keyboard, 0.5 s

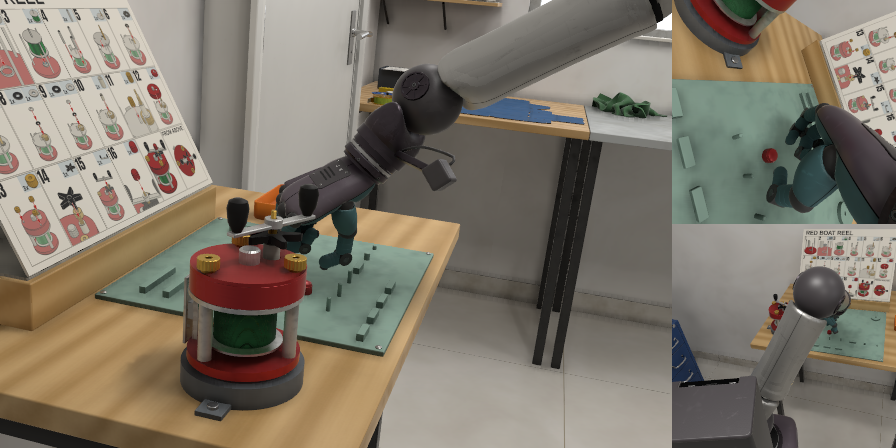R -9 315 829, -9 97 22, -92 0 -40, 17, tips 17 24 106, 17 70 108, 6 43 74, -10 41 66, -21 39 60. Base. Camera 339, 3 29 96, 100 -8 0

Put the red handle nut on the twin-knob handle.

> d1 f16 s1 x1
